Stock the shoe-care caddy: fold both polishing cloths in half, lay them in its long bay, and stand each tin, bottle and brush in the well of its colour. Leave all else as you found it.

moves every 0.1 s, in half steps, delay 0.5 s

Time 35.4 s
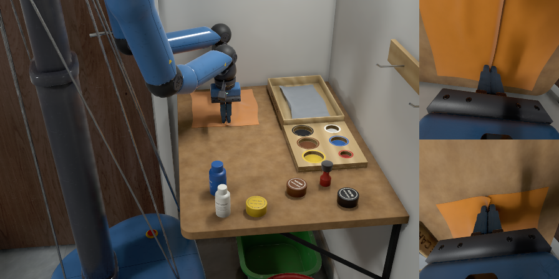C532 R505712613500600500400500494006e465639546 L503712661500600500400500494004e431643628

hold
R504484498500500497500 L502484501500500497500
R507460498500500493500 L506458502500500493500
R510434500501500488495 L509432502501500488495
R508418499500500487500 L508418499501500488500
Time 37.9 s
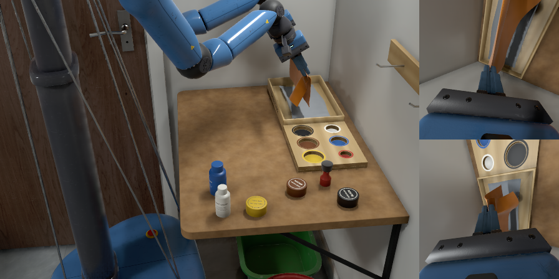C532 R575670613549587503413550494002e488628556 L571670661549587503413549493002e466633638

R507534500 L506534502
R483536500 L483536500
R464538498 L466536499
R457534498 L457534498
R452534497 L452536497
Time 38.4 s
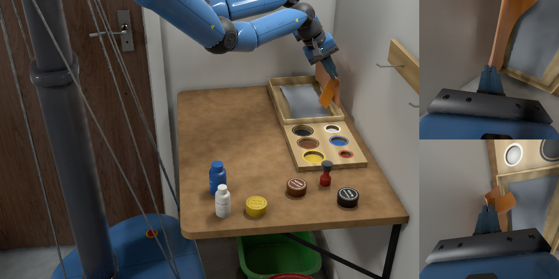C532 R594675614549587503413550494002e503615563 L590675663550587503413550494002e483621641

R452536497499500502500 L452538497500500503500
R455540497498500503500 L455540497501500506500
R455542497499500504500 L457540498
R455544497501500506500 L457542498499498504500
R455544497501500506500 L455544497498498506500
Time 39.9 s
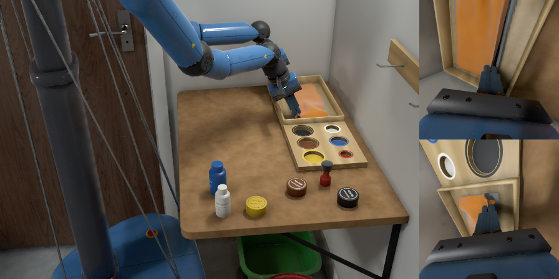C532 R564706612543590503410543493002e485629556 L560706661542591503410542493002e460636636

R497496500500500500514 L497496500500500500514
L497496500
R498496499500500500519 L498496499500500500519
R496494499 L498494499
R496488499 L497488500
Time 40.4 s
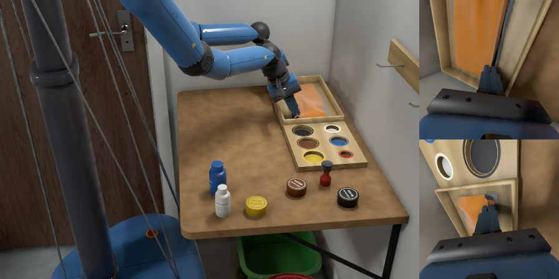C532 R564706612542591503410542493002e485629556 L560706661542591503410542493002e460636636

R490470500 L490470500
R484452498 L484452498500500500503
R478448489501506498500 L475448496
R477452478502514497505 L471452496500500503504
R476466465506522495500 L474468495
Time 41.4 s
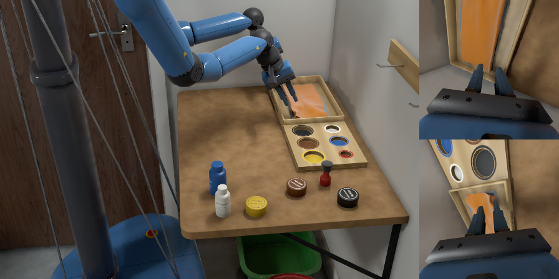C532 R557692607545590501410544503021e476635548 L553692660541591503409541493028e452639634

R475494446509534492500 L478494496
R475496446509534492500 L481494496500500503504
R475496446509534492500 L481496496499500504500
R475496446509534492504 L481498496499500504503
R475496446509534492500 L480496497499500504500
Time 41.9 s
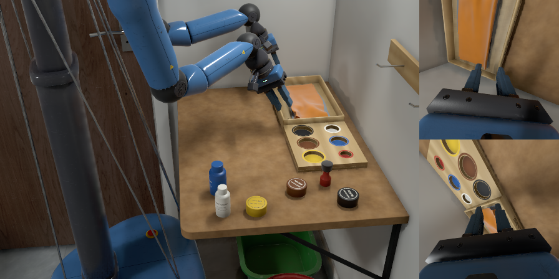C532 R550690593551586493421549535031e466640538 L548690659538592503408538493039e449640634

R475494446509534492500 L480494497499500504504
R475494446509534492500 L480496497
R473496445509536492504 L481496496500500503503
R473496445509536492500 L481496496
R473496445509534492500 L481494496499500504504
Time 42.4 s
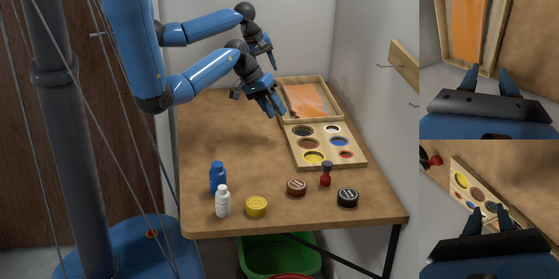C532 R543688578554583484441550563035e457643529 L543689658535594503407535493046e446641633

R472496447510534493500 L478496496
R472494447510534493503 L480496497499500504503
R474494448509534492500 L481496496
R474496448509534492500 L481494496500500503504
R473496445509534492500 L479496494499500504500
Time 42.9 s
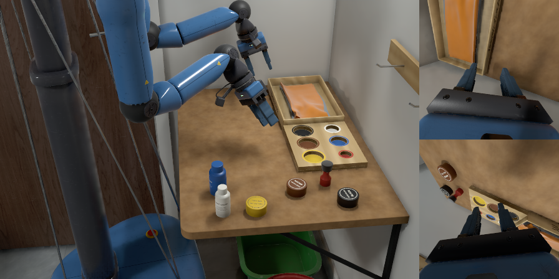C532 R536687562553580474470547583039e450643520 L537687657532595502406532493057e443642632

R473496445509534492504 L481496496499500504504
R472496447508534493500 L480496497
R472496447508534493500 L480494497500500503503
R472496447509534492500 L481494496499500504500
R469496447509534492504 L479496494499500504504
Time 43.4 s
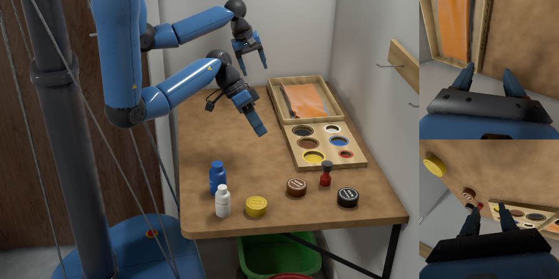C532 R529686548549579465502540592042e442643513 L532686656529596502405529493064e439642630

R471496448509534492500 L480496497500500503500
R472494447509534492500 L480496497500500503503
R472496447509534492500 L481496496499500504500
R471496448509534492504 L481496496499500504504
R471496448509534492500 L480496497500500503500
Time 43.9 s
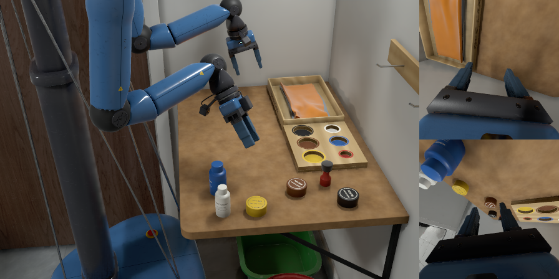C532 R521685533542579456535530589050e434641508 L526685654526597502404526492075e436643629

R471496448509534492500 L480494497500500503504
R471496448509534492500 L480494497499500504500
R471496448509534492503 L480496497499500504503
R471496448509534492500 L481496496499500504500
R473496450509534492500 L481496496500500503504
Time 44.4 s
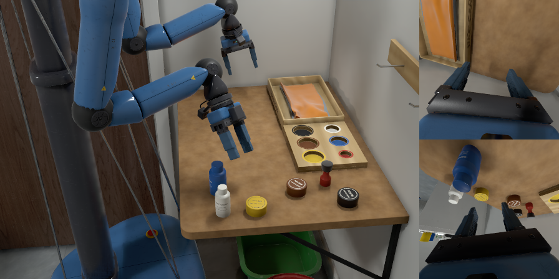C532 R513684518533581451564518574054e425638506 L520684654523597502403523492082e432643628

R471498451508534493500 L480494497500500503500
R473500455508532493500 L478496496499500504500
R481512466506522495500 L485498496
R488522479504514495503 L494498498
R493516490
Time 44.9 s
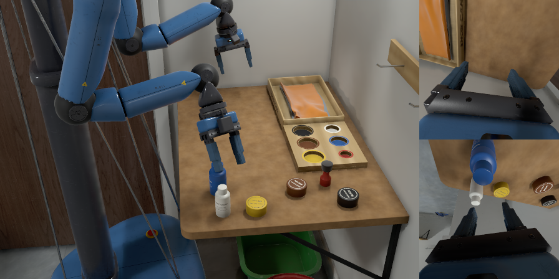C532 R505683504523583450586506550057e415635511 L515683652520598501402520492093e429643627

R498504496500502500500 L500500500
hold
hold
hold
hold
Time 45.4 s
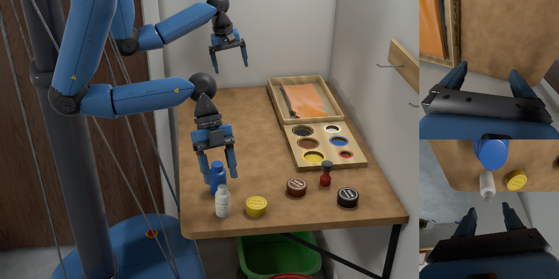C532 R500686496518585450594500533060e410634518 L512682652518598501402518492093e427643627

R501516508
R502536514
R502548511
R500554503
R500550500
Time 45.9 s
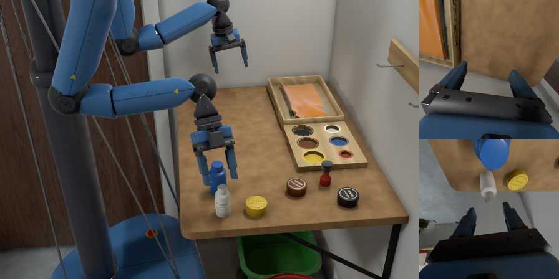C532 R500686495517585450594500533060e411634518 L512682652518598501402518492093e427643627

R499540502
R499520502
hold
R500500500
R500500500500500500460
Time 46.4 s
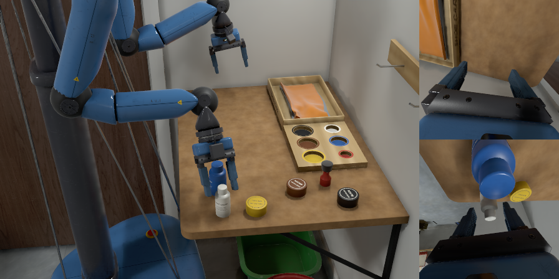C532 R501699497517585450594500533060e413635516 L512682652518598501402518492093e427643627

R500500500500500500460
R500500500500500500460
hold
R500498500500500500460
R500498500500500500460
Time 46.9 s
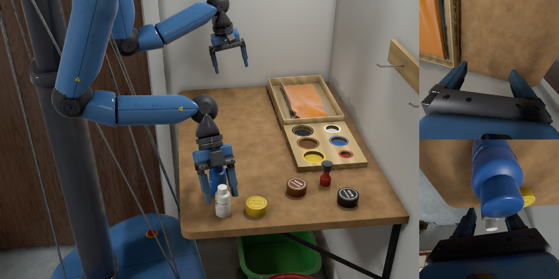C532 R501701497517585450594500533060e413635516 L512682652518598501402518492093e427643627

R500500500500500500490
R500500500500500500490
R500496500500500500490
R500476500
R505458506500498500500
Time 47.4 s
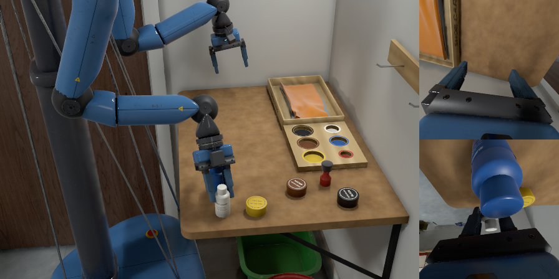C532 R501701497517585450594500533037e413635516 L512682652518598501402518492093e427643627

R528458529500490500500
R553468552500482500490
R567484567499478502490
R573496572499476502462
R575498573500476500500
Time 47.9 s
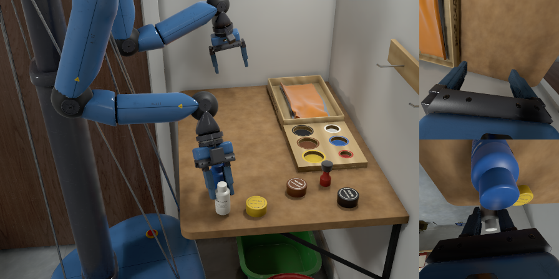C532 R501697498518585450594500534038e413635515 L512682652518598501402518492093e427643627

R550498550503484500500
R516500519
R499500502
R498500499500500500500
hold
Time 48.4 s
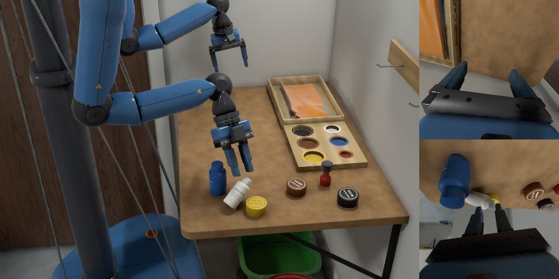C532 R519692516527584454585501552028e429640512 L512682652518598501402518492093e427643627

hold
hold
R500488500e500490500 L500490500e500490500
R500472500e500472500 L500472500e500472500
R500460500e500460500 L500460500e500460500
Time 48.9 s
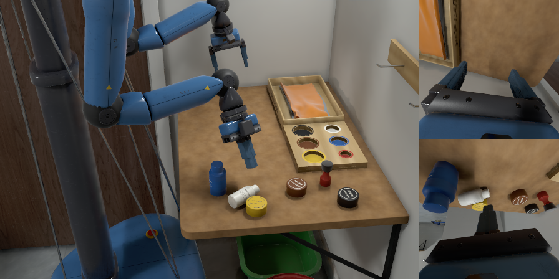C532 R521692518529585455584500554000e431641513 L511682652518598501402518492093e427643627

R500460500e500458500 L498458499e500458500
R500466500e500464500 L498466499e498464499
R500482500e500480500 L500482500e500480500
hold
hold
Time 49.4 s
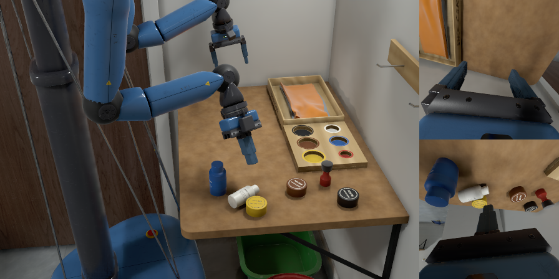C532 R522687519529585455584500554000e431636513 L512677652518598501402518492093e428638627

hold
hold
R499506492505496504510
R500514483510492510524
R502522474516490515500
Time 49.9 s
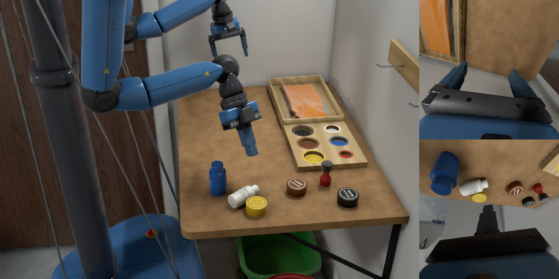C532 R522682519529585455584500554000e431631513 L512672652518598501402518492093e427633627

R501528468521488518540
R501530466523486520500
R502530464523484520535
R500530463523484520500
R499530464523484520525
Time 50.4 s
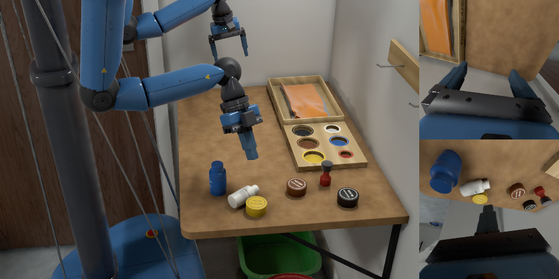C532 R522686515524590463581502558007e430631516 L512672652518598501402518492093e427633627

R499530464521484518500
R501532466520486517507
R501532476515490514500
R500530487508494509500
R499520494
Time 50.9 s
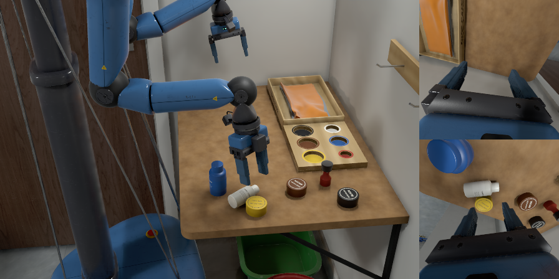C532 R522694505510599488571502570070e437632523 L512672652518598501402518492093e427633627

hold
hold
hold
R498512499
R498526499
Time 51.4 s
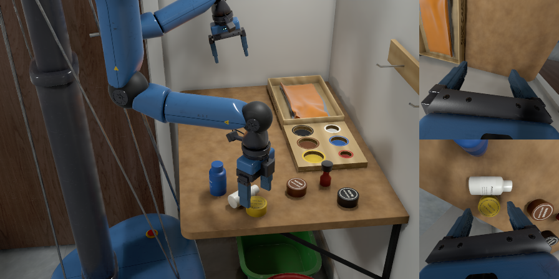C532 R522703499500600500565500576077e446633523 L512672652518598501402518492093e427633627

R498528499501502498500
R500524500
R500514500500500500500
hold
hold
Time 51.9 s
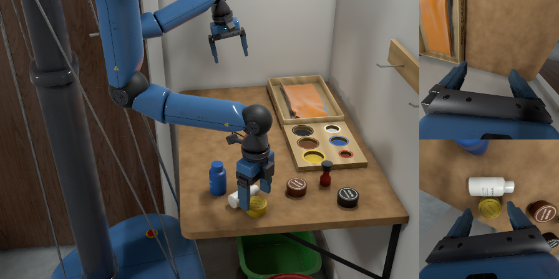C532 R522705499500600500565500576077e446633523 L512672652518598501402518492093e427633627

R500498500500500500460
R500498500500500500460
R500500500500500500460
hold
R500500500500500500460
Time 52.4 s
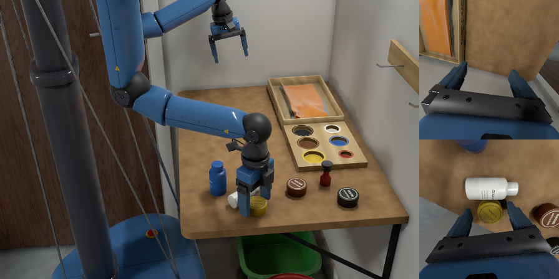C532 R522709499500600500565500576077e447633522 L512672652518598501402518492093e427633627

R500498500500500500460
R500496500500500500490
R500478500500500500490
R500458503500500500490
R509436512500496500500
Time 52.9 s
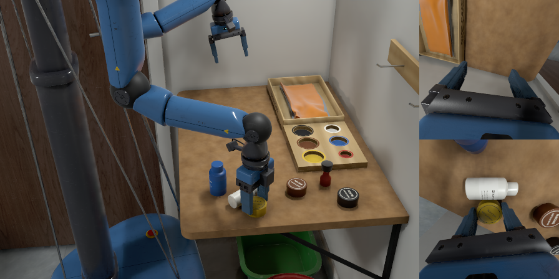C532 R522709499500600500565500576054e447633522 L512672652518598501402518492093e427633627

R519428524500492500500
R539452544500488500500
R557482565502482501500
R565500573502480501500
R565506573502480501500
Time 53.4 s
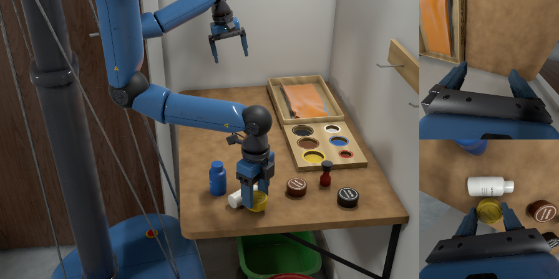C532 R523700500500600500565500576054e446633523 L512672652518598501402518492093e427633627

R565508573501478498500
R565508573501478498500
R562506574501480498500
R563506572501480498500
R563506572500478500500
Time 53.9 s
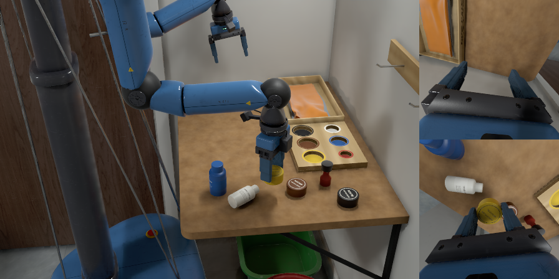C532 R537694517499600500551501586054e458633521 L512672652518598501402518492093e427633627

R565506573502478501500
R563508572503480500500
R558510566501482498500
R538518546501488498500
R519524524501494498500
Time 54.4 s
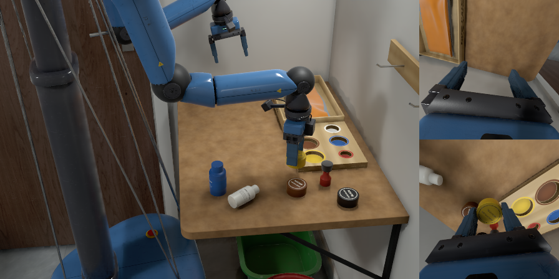C532 R555697537500600500533501595054e476630525 L512672652518598501402518492093e427633627

R505516506
hold
hold
hold
hold
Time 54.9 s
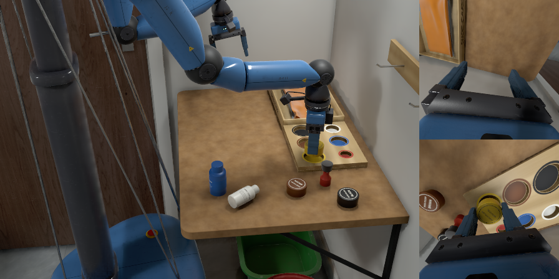C532 R567701552500600500519500598054e493622532 L512672652518598501402518492093e427633627

R500502497
R498504493
R498508493
R500510497
R500508500
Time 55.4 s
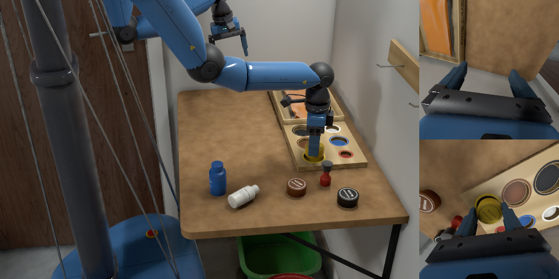C532 R567702552500600501519499598054e493622532 L512672652518598501402518492093e427633627

R500508500
R500510500
R500510500
R498510499
R498508499
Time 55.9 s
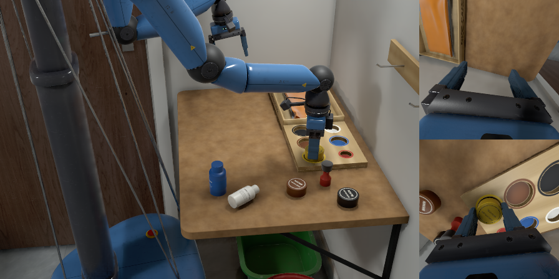C532 R567704551500600501519499598054e493622532 L512672652518598501402518492093e427633627

R500502500
hold
hold
R500502500500500500510
R500502500500500500509
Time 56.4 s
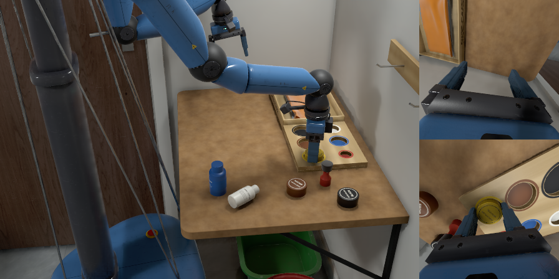C532 R567707551500600500519500598054e494622532 L512672652518598501402518492093e427633627

hold
hold
hold
hold
R497490500500498500500
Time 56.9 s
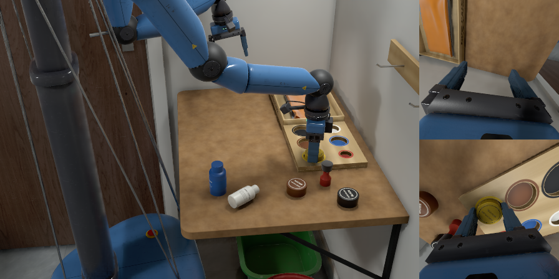C532 R567707551500600500519500598054e494621532 L511672652518598501402518492093e427633627

R494470498
R486460489499494504500
R465468474496482512500
R447484461494474518500
R441494456496472519500
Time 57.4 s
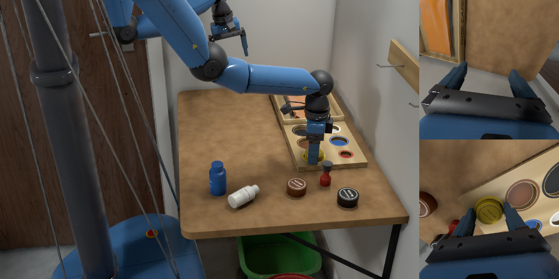C532 R567706551500600500519500598063e494622532 L512672652518598501402518492093e427633627

R441500456496470519500
R440500453494470521500
R442500454494470521500
R441500456494470521500
R442500454494472521500
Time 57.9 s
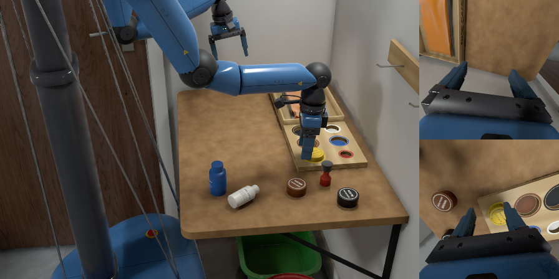C532 R557700544489599497501504600063e486626529 L512672652518598501402518492093e427633627

R442500454494472521500
R442498454493470520500
R442498454494470518500
R442498454496472519500
R445498454494472521500
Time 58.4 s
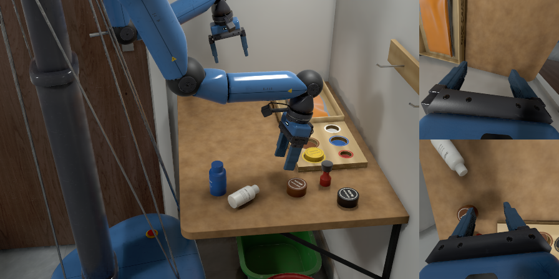C532 R541700531473595487472506596063e479629526 L512672652518598501402518492093e427633627

R451498459494474518500
R461500469495480514500
R474500481497488508500
hold
R498500499499498502500
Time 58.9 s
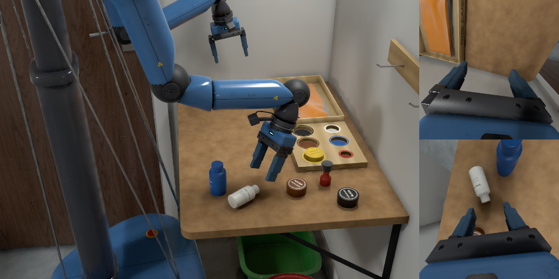C532 R525699518462588473445502584063e470631524 L512672652518598501402518492093e427633627

hold
hold
R496504495496500505500
R493510492493500510500
R490518490486502515500
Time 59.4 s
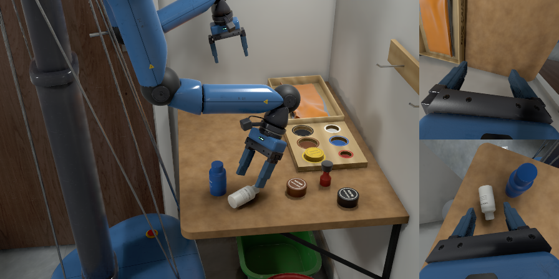C532 R519699513459585466437500577063e466632523 L512672652518598501402518492093e427633627

R488524486483502520500
R488526483484500521500
R486524485484500521500
R487520488486500515500
R490514490491500508500
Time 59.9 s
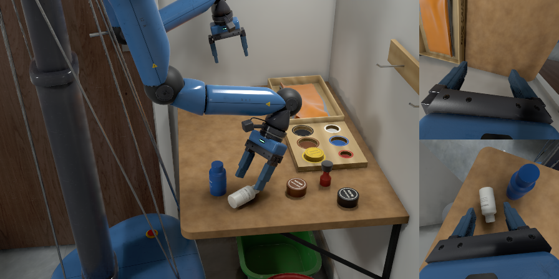C532 R517702512453579462437500578063e470631524 L511672652518598501402518492093e427633627

R494508495496500505500
hold
hold
R500500500500500500460
R498500499500500500460
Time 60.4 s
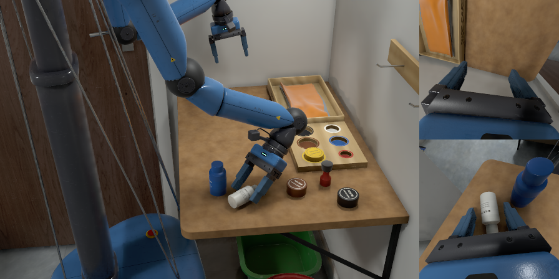C532 R514708508441565452437500578063e481628526 L512672652518598501402518492093e427633627

R500498500500500500460
hold
R500500500
R498500499500500500460
R500500500500500500462
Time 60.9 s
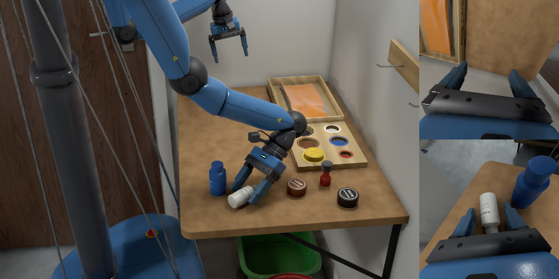C532 R514708508440564452437500578063e482628526 L512672652518598501402518492093e427633627

hold
R500498500501500498500
R502486501506502492500
R505474504508504486500
R515464514511504478500
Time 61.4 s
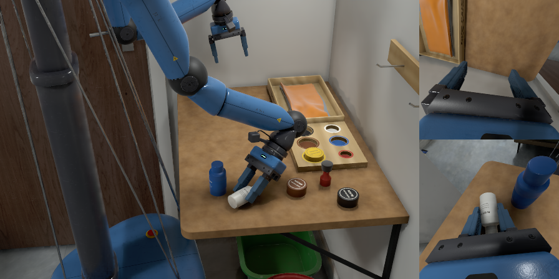C532 R514708508440564452437500578037e482628526 L512672652518598501402518492093e427633627

R526460522516504472500
R534462528517504470500
R540468533517506470500
R544472538517506470500
R546474542518506469500
